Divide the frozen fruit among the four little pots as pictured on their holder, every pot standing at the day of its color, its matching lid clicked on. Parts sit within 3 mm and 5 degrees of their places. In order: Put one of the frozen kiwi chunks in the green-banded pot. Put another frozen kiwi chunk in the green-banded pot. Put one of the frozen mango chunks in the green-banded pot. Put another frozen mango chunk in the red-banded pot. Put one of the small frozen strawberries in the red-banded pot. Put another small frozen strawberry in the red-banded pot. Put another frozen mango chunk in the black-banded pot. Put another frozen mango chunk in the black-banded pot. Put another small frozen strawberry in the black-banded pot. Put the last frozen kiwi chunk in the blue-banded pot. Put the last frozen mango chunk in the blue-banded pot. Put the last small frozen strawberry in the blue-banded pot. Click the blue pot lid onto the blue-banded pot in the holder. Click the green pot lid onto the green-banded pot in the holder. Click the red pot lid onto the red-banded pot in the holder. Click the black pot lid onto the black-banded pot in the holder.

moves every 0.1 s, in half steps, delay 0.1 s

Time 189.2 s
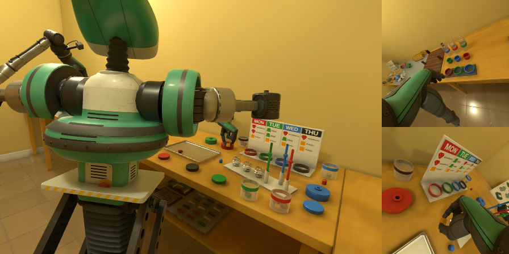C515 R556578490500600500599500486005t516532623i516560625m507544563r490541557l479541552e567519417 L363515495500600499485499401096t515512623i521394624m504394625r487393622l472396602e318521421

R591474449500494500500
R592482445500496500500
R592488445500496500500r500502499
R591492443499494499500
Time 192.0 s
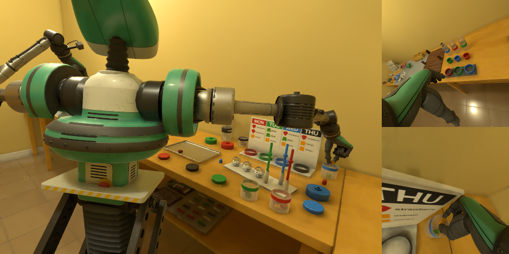C515 R658581450500600499597500523007t515531624i516561625m507545562r490543556l478541551e572518386 L363515495500600499485499401096t515512623i521394624m504394625r487393622l472396602e318520421

Rt500498500i500502500
Rt500498500i500502500
R497496500
R489484500500498500500t500495500i500507500m500499503r500498502l500499501
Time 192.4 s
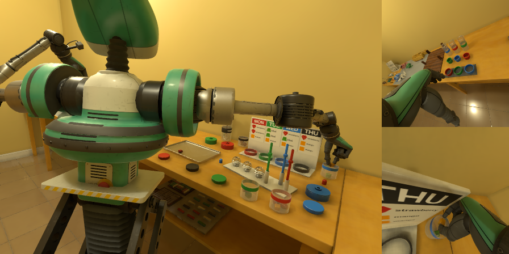C515 R658581450500600499597500523011t515529624i516563625m507545562r490543556l478541551e572518386 L363515495500600499485499401096t515512623i521394624m504394625r487393622l472396602e318520421

R472474500500492500500t500495500m500499504r500499503l500499503
R439478499500482500500t500495501i500506501m500499506r500498506l501497504
R411490499500474500500m500500506r500499504l501499505e487500417
R397498499500472500500m499500506r500497504e482504419
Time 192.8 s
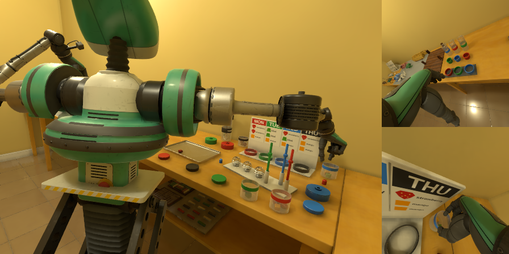C515 R646577450501600499594499534019t515523624i515570626m507544568r490541561l479539555e570517374 L363515495500600499485499401096t515512623i521394624m504394625r487393622l472396602e318520421

R394502499501470501500t500499500i499501500m499500505r500498503l500500503e479502428
R394502499500470503500m500500502r500499503e476500434
R393502500499470501500m500500502l500500502e476502442
R391500501499468501500e477500452
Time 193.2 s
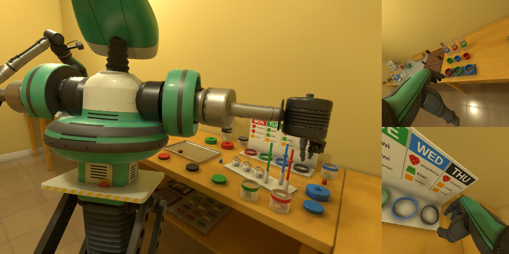C515 R623578450502600499584499554020t515522624i515572626m506544573r490539564l478539558e565518359 L363515495500600499485499401096t515512623i521394624m504394625r487393622l472396602e318520421

R393500503500468503500r500501501e476500453
R393502506500468503500m500500501r500501501
R394502510500468503500
R395502511499468501500r500500501e487498482
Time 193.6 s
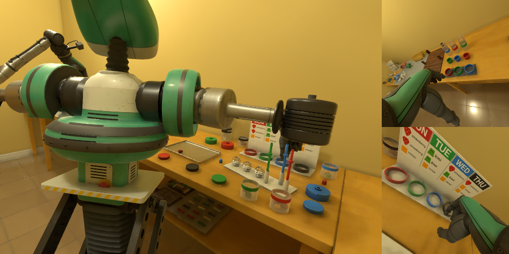C515 R600578451502600500569499572020t515522624i515572626m506544574r490540565l478539559e561517351 L363515495500600499485499401096t515512623i521394624m504394625r487393622l472396602e318520421

R395502514499468501500e490502484
R395502517500470503500e494500492
R397502521500470503500e500498500
R397502524499468501500e506498508
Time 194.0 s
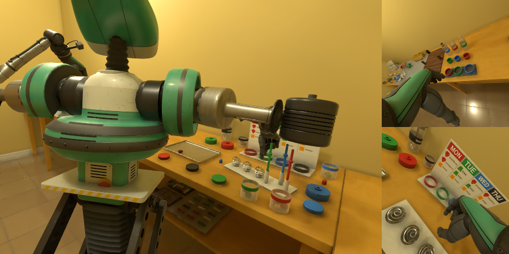C515 R580578454502600500553499585020t515522624i515572626m506544574r490540566l478539559e559517349 L363515495500600499485499401096t515512623i521394624m504394625r487393622l472396602e318520421

R397500527499468501500e511498517
R400500530499468501500e517498525
R402500532501468501500e520500534
R402502535501470501500e524504544
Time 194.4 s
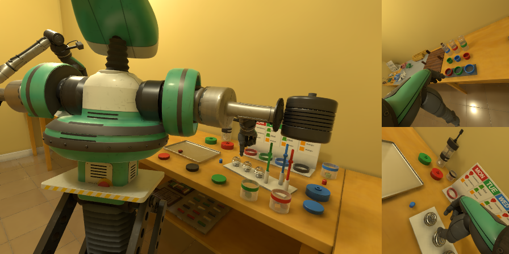C515 R555578461502600500529500596020t515522624i515572626m506544574r490540566l478539559e563517354 L363515495500600499485499401096t515512623i521394624m504394625r487393622l472396602e318520421

R402500538499470501500e528504562
R402500541499470501500e531504568
R402500544501468501500
R405500547501470501500
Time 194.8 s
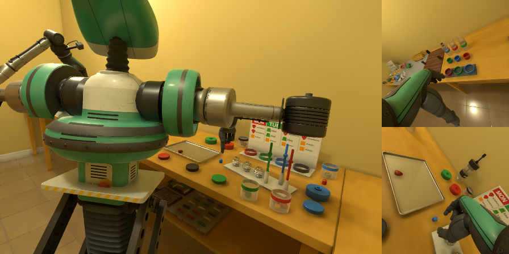C515 R534578470502600500506500600020t515522624i515572626m506544574r490540566l478539559e569518369 L363515495500600499485499401096t515512623i521394624m504394625r487393622l472396602e318520421

R407500548500470500500
R409500551500470500500
R409500554501470501500
R409500554500470503500
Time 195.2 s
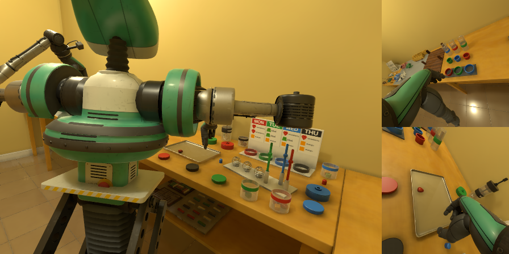C515 R514578481502600500483500599020t515522624i515572626m506544574r490540566l478539559e572518392 L363515495500600499485499401096t515512623i521394624m504394625r487393622l472396602e318520421

R411500552501470501500e487498606
R417500549501470501500
R425502547500470500500
R438514537500476500500
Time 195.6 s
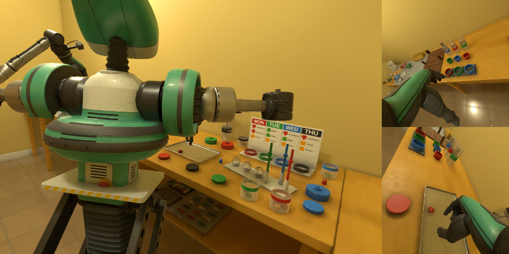C515 R495579492502600500461501592020t515522624i515572626m506544574r490540566l478539559e568518414 L363515495500600499485499401096t515512623i521394624m504394625r487393622l472396602e318520421

R453526527501486501500
R473538516501494501500
R487542507
R496528501
